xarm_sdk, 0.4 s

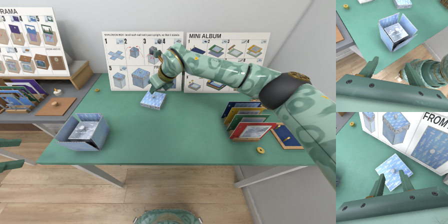R 624 57 936, 38 41 -83, 72 -69 0, 40. L 309 415 962, 46 -46 -76, -71 -71 0, 72. Base. Head 0 49. Camera 191 0 1264, 66 0 -75, 0 -100 0
right.set_servo_cartesian([624.1, 56.9, 936.4, -179.8, -34.0, 46.2])
right.set_gripper_position(306)
left.set_servo_cartesian([308.9, 415.1, 962.2, -179.7, -40.2, -45.3])
left.set_gripper_position(557)
base.move(0.0, 0.0, 0.0)
head.move(-0.1, 48.6)

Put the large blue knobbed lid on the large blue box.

right.set_servo_cartesian([638.8, 71.3, 888.8, -179.4, -34.3, 45.9])
right.set_gripper_position(267)
left.set_servo_cartesian([309.1, 415.1, 962.1, -179.9, -40.2, -45.2])
base.move(0.0, 0.1, 0.0)
head.move(-0.3, 48.6)
